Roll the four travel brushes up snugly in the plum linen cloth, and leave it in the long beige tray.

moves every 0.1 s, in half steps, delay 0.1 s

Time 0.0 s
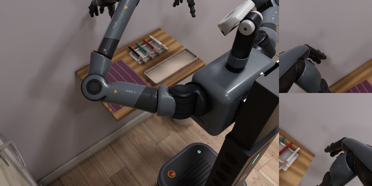C551 R553704544499600500437500578096t517487622i529606624m506607625r482607621e650695530 L466682496500600501562500422096t517513622i529394623m506393625r482393621e463688405

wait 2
Lr501511502
Lr504542495
Lr505563468
Lr504553450
Lr501525456
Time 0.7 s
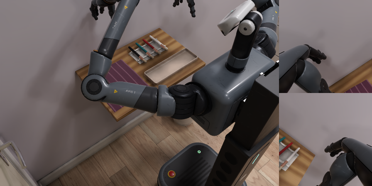C551 R553704543499600500437500578096t517487622i529606624m506607625r482607621e650695530 L466682496500600501562500422096t517513622i529394623m506393625r486435615e463688405

hold
Lr500501493
Lr500500495
Lr500499496
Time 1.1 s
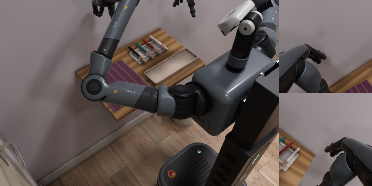C551 R553704543499600500437500578096t517487622i529606624m506607625r482607621e650695530 L466682496500600501562500422096t517513622i529394623m506393625r487461571e463688405

Rr501490501
Rr504458495
Rr505437468
Rr504448448
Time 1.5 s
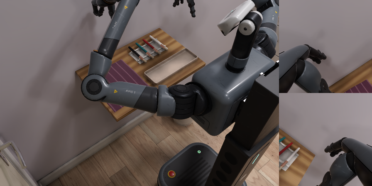C551 R553704543499600500437500578096t517487622i529606624m506607625r483592622e650695530 L466682496500600501562500422096t517513622i529394623m506393625r487460567e463688405

Rr501475453
hold
Rr500500492
hold
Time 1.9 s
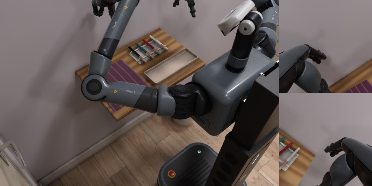C551 R553704543499600500437500578096t517487622i529606624m506607625r487540569e650695530 L466682496500600501562500422096t517513622i529394623m506393625r487460567e463688405

B497500505
B491500518
L500498496 B482499536
R500496493 B474499553
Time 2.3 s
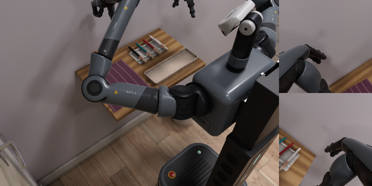C551 R552705542499600500436500577096t517487622i529606624m506607625r487540567e649695529 L466683494500600500563500423096t517513622i529394623m506393625r487460567e464688402

L500496488 B469498563
R500496493 L501498491 B466498568
B466498567
B469498559
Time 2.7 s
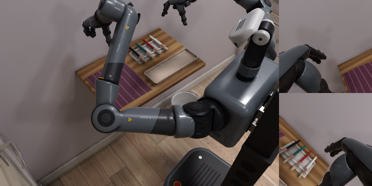C551 R538704523499600500423500564096t517487622i529606624m506607625r487540567e635695529 L462682460500600501576500435096t517513622i529394623m506393625r487460567e477688370

B475499548
L500500504 B483499532
B492500514
R499504509 L496502510
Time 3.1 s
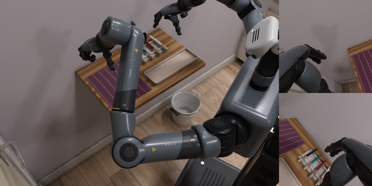C551 R529704504499600500414499551096t517487622i529606624m506607625r487540567e624695526 L464682430500600501585501448096t517513622i529394623m506393625r487460567e493688344

hold
hold
hold
hold
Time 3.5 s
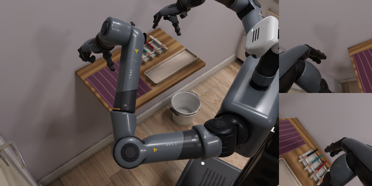C551 R530705506500600500414500552096t517487622i529606624m506607625r487540567e625695526 L464682432500600500585500447096t517513622i529394623m506393625r487460567e492688345

hold
hold
R492508505500512500500t500502501i500499501m500498500 L493510507500504500500t500498501i500501501m500502500
R487514506500522500500t500507502i499493501m500493500 L485522512500506500500t500493502i499507501m500507500
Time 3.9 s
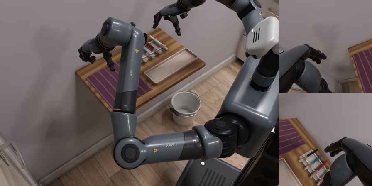C551 R530705506499600500415500552096t517487622i529606624m506607625r487540567e624695526 L464682432500600501585500447096t517513622i529394624m506393625r487460567e492688345

R480520506500530500500t500511502i499489501m500488500 L479532515500508500500t500489502i499511501m500512500
R476524509500536500500t500510501i499486501m500488500 L476536520500510500500t500490501i499514501m500512500
R475524510500538500500t500512500i499488500m500488500 L475536522500510500500t500488500i499512500m500512500
R475524510500538500500t500510500i499489500m500488500e456494499 L476536520500510500500t500490500i499511500m500512500
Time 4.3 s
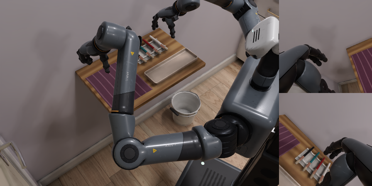C551 R525709507500600499430500571078t517498624i528592625m506594625r487540567e617695526 L459689436500600500581500442078t517501624i528408625m506406625r487460567e492692346

R476524509502538501500t500510500i499489500m500488500e464480497 L477538521500512500500t500490500i499511500m500512500
R479524508502538501500t500512500i499489500m500488500e472472497 L476538523500512500500t500488500i499511500m500512500
R479524511500538500500t500511500i499488500m500488500e468468494 L476536523502512501500t500489500i499510500m500511500
R477524511500538500500t500510500i500495500m500495500e466470493 L477536521502510501500t500490500i500505500m500505500
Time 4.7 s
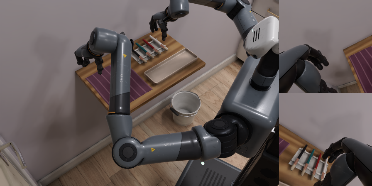C551 R521714509499600500449500586055t517510624i527580625m506581625r487540567e611692525 L455696440500600500577500436055t517490624i527420625m506419625r487460567e491694348

R476524509500538500500t500508500i500495500m500495500e463470491 L476536520500510500500t500502500i500501500m500501500
R476524509500538500500t500502499i500497499m500497499r500500499e458472488 L476538520500512500500t500494499i500506499m500505499r500500499
R474524508500538500500t501512497i499491498m500491498r500500497e455476486 L475538522500512500500t500499500i500502500m500502500
R476524509500536500500t500500499i500499500m500499500r500501500e456476484 L476538520500510500500t500495499i500503499
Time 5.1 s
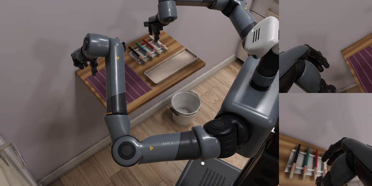C551 R515719511500600500476500597037t517520624i526572625m506574624r487540567e603686523 L449704445500600500571500429043t517484624i526426625m506425624r487460567e491698350

R476526509500536500500t500508499i500497500m500497500r500500499e457476483 L476536520502510501500t501487498i500505499m500506499r500500498
R476524509500538500500t499496501i500504501m500503501r500500502e456476480 L477536521502510501500t500499500i500499500m500499500r500500501
R477524507500538500500e457478478 L477536521500510500500m500499500r500500501
R476524509500538500500r500500501e456478475 L475536522500512500500
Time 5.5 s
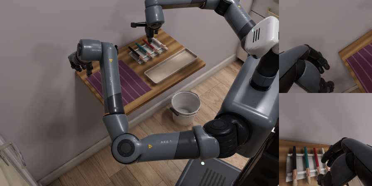C551 R510725513500600500504500600027t517526622i526569624m506570624r487540566e593681520 L444712449500600500565500424028t518474623i526431624m506430624r487460565e491701354

R476524509500538500500e453482473 L476536520501512503500
R476524509500536500500e452484471 L477536521501510503500i500499500
R476526509500536500500e453488469 L476536520500510500500
R476526509500538500500e451490465 L475536522500512500500
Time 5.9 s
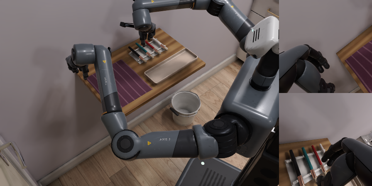C551 R505730515500600500532500595034t517521623i526572625m506572624r487540567e583676514 L439720454500600500559500419036t517480624i526427624m506427624r487460567e491703358

R476524509500538500500e450494462 L476536523500510500500
R474524508500536500500e451500461 L477536521500510500500
R476526509500536500500e451504458 L476536520502510501500
R476526509500536500500e451516458 L476536520502510501500
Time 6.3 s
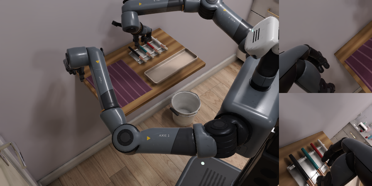C551 R500736517500600500557500582034t517521623i526572625m506572624r487540567e573675506 L434728459501600499552499414037t517480624i526426624m506427624r487460567e491705365

R476534509500536500500 L479534520500510500500
R479544508500532500500 L481530519499510502500
R488552504500520500500 L483526516499508502500
R496550502500508500500 L488518512500506500500
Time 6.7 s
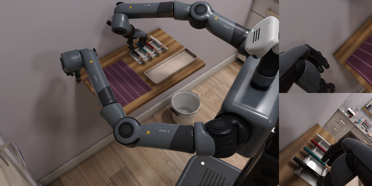C551 R495743519500600500577500564034t517521623i526572625m506572624r487540567e562682497 L429735463500600500545500411037t517480624i526426624m506427624r487460567e492705372

R500532500 L494508506
hold
R500498500502500501500
R500498500
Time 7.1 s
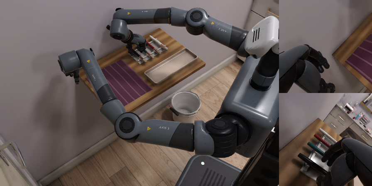C551 R494750519500600500579500561034t517521623i526572625m506572624r487540567e560687495 L427738465500600500542499409037t517480624i526426624m506427624r487460567e493705375

R500502500t500502500i500497500m500498500
R506510499t500504500i500495500m500495500
R512518496
R512524496t500504500i500495500m500495500
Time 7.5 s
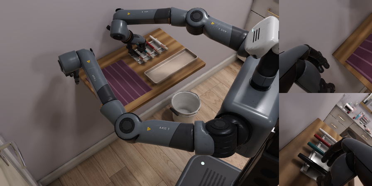C551 R494751519500600500579500561030t517523623i526569625m506570624r487540567e561687495 L427738465500600500543500410037t517480624i526426624m506427624r487460567e493705375

R508524498t500503500i500495500m500495500
R503516499t500503500i500495500m500495500
R500508500t500503500i500495500m500495500
Rt500503500i500495500m500495500
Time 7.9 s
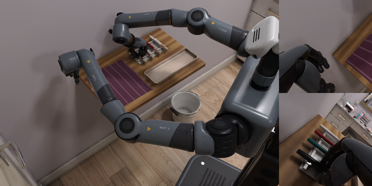C551 R496756519500600500579500561020t517527623i525563625m506564624r487540567e562688497 L427738465500600500543499410037t517480624i526426624m506427624r487460567e493705375

Rt500503500i499495500m500495500
Rt500504500m500496500
Rt500504500
Rt500504500
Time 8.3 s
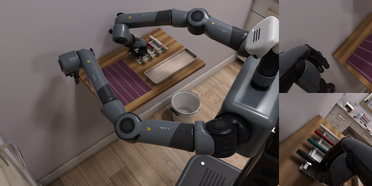C551 R496756519500600500579500561012t517530623i525559625m506558625r487540567e562688497 L427738465500600500543500410037t517480624i526426624m506427624r487460567e493705375

R498500499t500501499i500497499m500498499
R498482499t501505498i500495498m500496498r500500498
R498460499t501508497i499494498m500494497r500500497
R494442494502492501500t501509498m500495498
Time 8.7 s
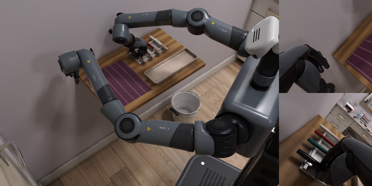C551 R496753519500600500579500561006t517533623i524556624m506556624r487540566e562686497 L427738465500600500543499410037t517480624i526426624m506427624r487460567e493705375

R489440484503482499500r500500497 L501498498
R476460471507464500500r500500497
R463484461510448499500t500503500
R457500455513442498500t499495502i500504501m500504502r500500504
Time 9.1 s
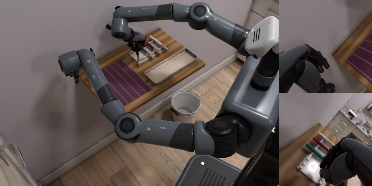C551 R493744515500600503569498572000t518540621i524553623m506552622r487540562e563681496 L427738465500600500543500410037t517480624i526426624m506427624r487460567e493705375

R457502452513440498500i500503501
R459504452513440498500t500499500i500501500m500501500r500500503
R458504453513440498500t500499500i500501500m500501500r500500502
R458502453512440500500t500504500i500499500m500499500r500500499
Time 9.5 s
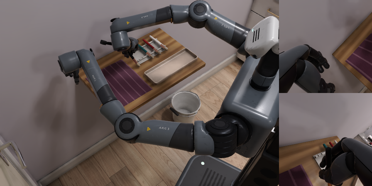C551 R484744506499599512531489594003t517536623i524556624m506556624r487540566e561677493 L427738464500600500543499410037t517480624i526426624m506427624r487460567e493705375

R458502453512440500500t501507498i500498499m500497499r500500497
R457504455512440500500t501508498i500496499
R457504455512440500500r500500497
R460504454512440500500t500502500i500499500r500500497
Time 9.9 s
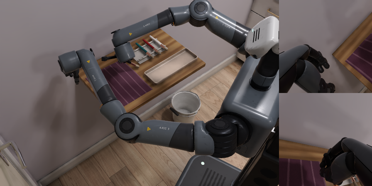C551 R474745496493598519487480597000t518542622i524554623m506553623r487540564e561673491 L427738464500600500543499410037t517480624i526426624m506427624r487460567e493705375

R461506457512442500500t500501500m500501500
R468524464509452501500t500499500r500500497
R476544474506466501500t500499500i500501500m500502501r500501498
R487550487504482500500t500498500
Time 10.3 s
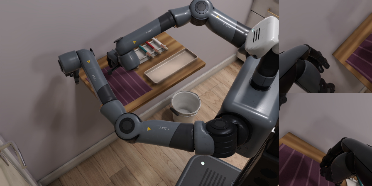C551 R466747487485596523449472581000t517542622i524554624m506553623r487540560e561672491 L427738464500600500543500410037t517480624i526426624m506427624r487460567e493705375

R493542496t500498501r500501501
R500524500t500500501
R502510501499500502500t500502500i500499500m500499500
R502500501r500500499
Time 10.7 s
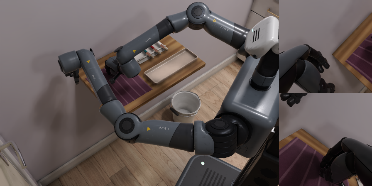C551 R464756485483596524443471576000t517539623i524555624m506555624r487542560e559676490 L427738465500600500543499410037t517480624i526426624m506427624r487460567e493705375

Rt500500499m500501500r500500499
Rt500499500i500501500r500500501
Rt500498500
R500500500497502498500t500497501i500502501m500502501r500499502
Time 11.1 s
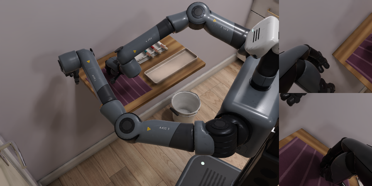C551 R464756485482596523443471576000t517540622i524555624m506555624r487542561e559676490 L427738464500600500543499410037t517480624i526426624m506427624r487460567e493705375

R499500502490504494500t500492501i501506501m500506501r500499503
R499502502485506491500t500487501i501511501m500512501r500499505
R499502502483508490500t500487501i501512500m500512500r500499505
R499502502484508488500r500500503
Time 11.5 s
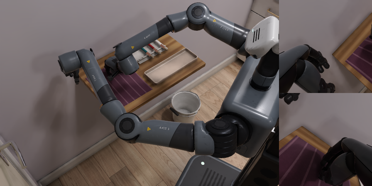C551 R464756485489598515445482581019t517530623i525565625m506566625r487540565e559678491 L427738465500600500543500410037t517480624i526426624m506427624r487460567e493705375

R497500501486506489500t500494500
R499500502486506492500t499496500
R500498500490504494500t500498500
R502490501493502496500t499500500
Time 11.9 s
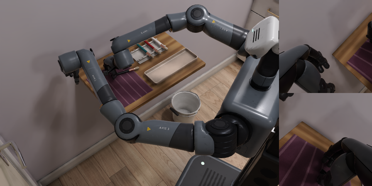C551 R464756485496600506447492585029t517524623i526569625m506569624r487540567e559680491 L427738464500600500543500410037t517480624i526426624m506427624r487460567e493705375

R505478503497502498500t500501500
R515470507498504499500
R527470510498508499500
R542480516497512498500
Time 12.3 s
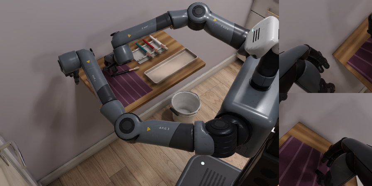C551 R466752486498600504449495586028t517524624i526569625m506569624r487540567e560679492 L427738464500600500543500410037t517480624i526426624m506427624r487460567e493705375

R553492521495516497500
R556500523495518497500
R551502520495518497500
R538500514495514497500
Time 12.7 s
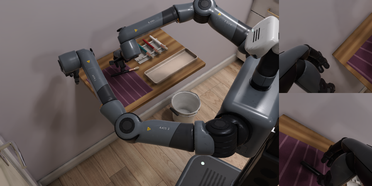C551 R477750490499600501460499592028t517524624i526569625m506569624r487540567e566675499 L427738465500600500543499410037t517480624i526426624m506427624r487460567e493705375

R517500506
hold
hold
hold
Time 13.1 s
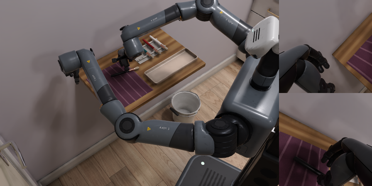C551 R480750491500600499464501593028t517524624i526569625m506569624r487540567e569674501 L427738464500600500543499410037t517480624i526426624m506427624r487460567e493705375

R500506500500498500500
R500520500500494500500
R501530498500494500500
R500530500
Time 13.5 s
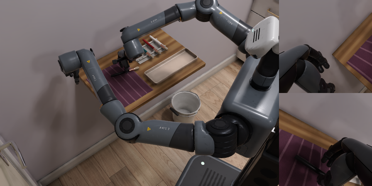C551 R480754491500600499461501592028t517524624i526569625m506569624r487540567e568675501 L427738464500600500543500410037t517480624i526426624m506427624r487460567e493705375

R500524500
R500516500
R500510500
R501510498
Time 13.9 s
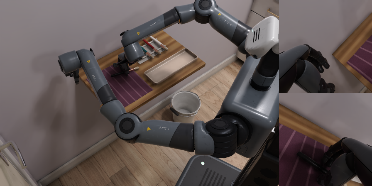C551 R480757491500600499461501592028t517524624i526569624m506569624r487540567e568677501 L427738464500600500543500410037t517480624i526426624m506427624r487460567e493705375

R501508498
R501506498
hold
R501504498m500500501
hold
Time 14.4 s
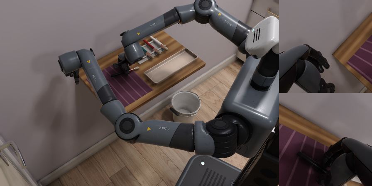C551 R480757491500600499461501592028t517524624i526569624m506569624r487540567e568677501 L427738464500600500543500410037t517480624i526426624m506427624r487460567e493705375

hold
R501502498t500505500i500496500m500495500
hold
Rt500505500i500495500m500495500
R500502500501498498500t500504500i500495500m500495500
Rt500504500i500496500m500495500
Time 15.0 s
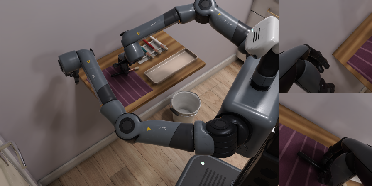C551 R480757491500600499461501592019t517529624i525565624m506564625r487540567e568677501 L427738464500600500543500410037t517480624i526426624m506427624r487460567e493705375

Rt500504500i500495500m500495500
Rt500504500i500495500m500496500
Rt500504500
Rt500504499i500499499m500497499
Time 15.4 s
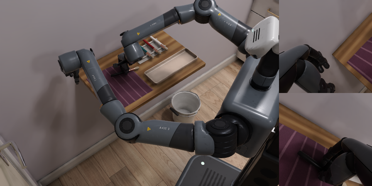C551 R480757491501600500460501592011t517533624i525560625m506559625r487540567e568677501 L427738464500600500543500410037t517480624i526426624m506427624r487460567e493705375

Rt501509498i500496499m500495498r500500498
R501500498t501513496i500494498m500493497r500500497
R501494498
R500482500r500500497
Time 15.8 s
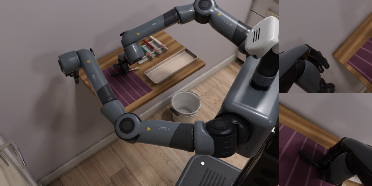C551 R480757491501600500460501592008t517534624i525559625m506558625r487540565e568677501 L427738464500600500543500410037t517480624i526426624m506427624r487460567e493705375

R496472500r500500497
R485474493499494502500
R475480487501488503500r500500497
R467488482502482501500
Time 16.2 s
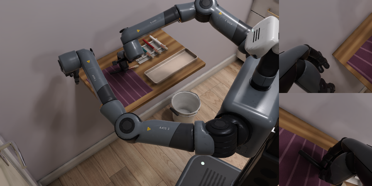C551 R479753491501600499459501591008t517534624i525559625m506558625r487540561e568675501 L427738464500600500543500410037t517480624i526426624m506427624r487460567e493705375

R460496480503480502500
R460500480503480502500r500501498
R461502479503482502500
R466508483503484502500
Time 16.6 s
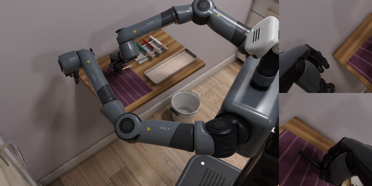C551 R471751486500600501447499585008t517534624i525559625m506558625r487541559e565676497 L427738464500600500543499410037t517480624i526426624m506427624r487460567e493705375

R471518487501486503500r500501498
R484524492501492503500
R493526496
R500516500500498500500
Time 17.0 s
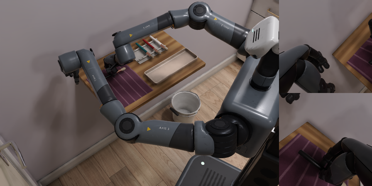C551 R465754483499600503439497579008t517534624i525559625m506558625r487542557e561680494 L427738464500600500543499410037t517480624i526426624m506427624r487460567e493705375

hold
hold
R501500498
Rt501508498i500496499m500495499
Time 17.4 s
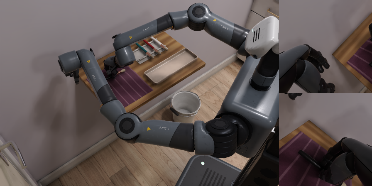C551 R465757483498600503438497578008t517534624i525559625m506558625r486542556e561681494 L427738464500600500543500410037t517480624i526426624m506427624r487460567e493705375

R500500500t500503499i500499499m500498499
Rt500499500i500501500m500501500
Rt500499500i500501500
Rt500498500i500502500m500502500
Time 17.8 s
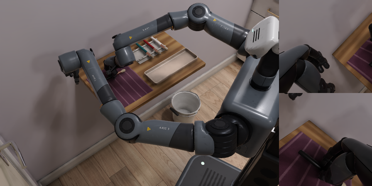C551 R465757483499600503438497578010t517533624i525560625m506559625r486542556e561681494 L427738464500600500543499410037t517480624i526426624m506427624r487460567e493705375

Rt500498500i500503500m500503500
Rt500495500i501506500m500507500r500499502
Rt500490500i501510500m500511500r500499505
Ri501509500m500510500r500498506
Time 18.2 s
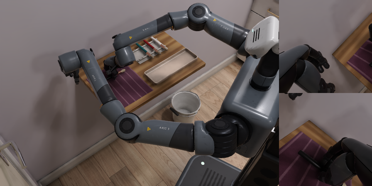C551 R465757483499600503438497578019t517529624i525565625m506564625r487542557e561681494 L427738464500600500543499410037t517480624i526426624m506427624r487460567e493705375

Rr500498506
Rr500499505
Rr500500504
hold
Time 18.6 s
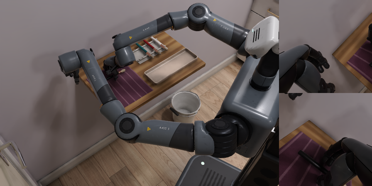C551 R465757483499600503438497578034t517522624i526572625m506572625r487540565e561681494 L427738464500600500543499410037t517480624i526426624m506427624r487460567e493705375

hold
hold
R500496500
R500490500
R500470500
